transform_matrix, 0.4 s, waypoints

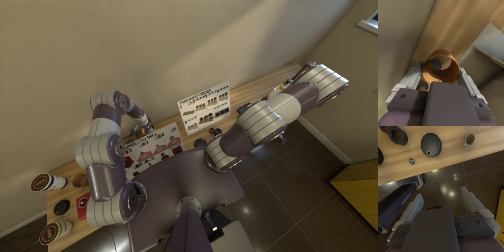R 96 -545 228, 0 0 -100, 0 -100 0, 94. L 471 81 120, 1 -1 -100, -90 -43 -1, 87. Base. Camera -1 -29 936, 42 -18 -89, -40 -91 0
right matrix: 1.000 0.000 -0.001 0.096 0.000 -1.000 0.003 -0.545 -0.001 -0.003 -1.000 0.228; gripper: 0.094
left matrix: 0.428 -0.904 0.011 0.471 -0.904 -0.428 -0.010 0.081 0.014 -0.006 -1.000 0.120; gripper: 0.087
base: 0.000 0.000 0.000

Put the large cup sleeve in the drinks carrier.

right matrix: 1.000 0.000 -0.001 0.096 0.000 -1.000 0.001 -0.545 -0.001 -0.001 -1.000 0.228
left matrix: 0.301 -0.954 0.001 0.467 -0.954 -0.301 0.002 0.213 -0.002 -0.001 -1.000 0.141; gripper: 0.083
